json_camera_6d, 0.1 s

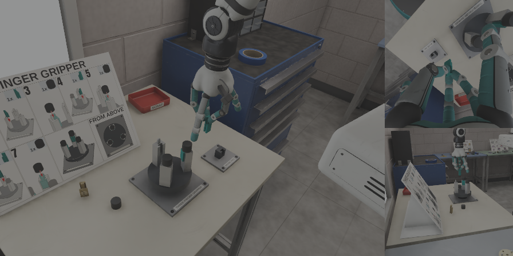R 43 -30 767, -9 79 61, -75 -46 48, 4, tips 0 -9 146, 94 -31 143, 6 8 146, -6 8 146, -96 -31 142. Base. Camera 616, 9 -79 -60
{"arm": {"position": [0.043, -0.030, 0.767], "rotation": [-0.653, 0.413, -0.635, -0.752, -0.457, 0.475], "gripper": 0.004, "thumb": [0.000, -0.009, 0.146], "index": [0.094, -0.031, 0.143], "middle": [0.006, 0.008, 0.146], "ring": [-0.006, 0.008, 0.146], "little": [-0.096, -0.031, 0.142]}, "base": [0.000, 0.000, 0.000]}

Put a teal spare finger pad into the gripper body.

{"arm": {"position": [-0.001, -0.033, 0.737], "rotation": [-0.652, 0.410, -0.638, -0.752, -0.455, 0.477], "gripper": 0.018, "thumb": [0.000, 0.019, 0.124], "index": [0.094, -0.031, 0.144], "middle": [-0.008, -0.012, 0.127], "ring": [0.009, -0.014, 0.127], "little": [-0.094, -0.030, 0.143]}, "base": [0.000, 0.000, 0.000]}
